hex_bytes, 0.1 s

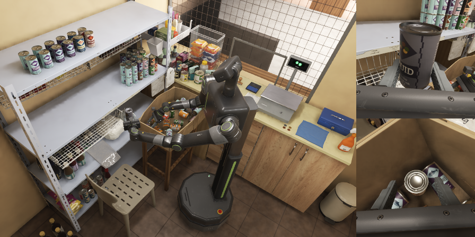R -119 1578 1510, -59 77 -24, -38 0 93, 67. L -253 1298 1305, -31 14 94, 95 0 31, 52. Camera 2436, 5 70 71, 100 -7 0

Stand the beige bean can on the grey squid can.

7CC8098AF8008008006348008008008008008009CE
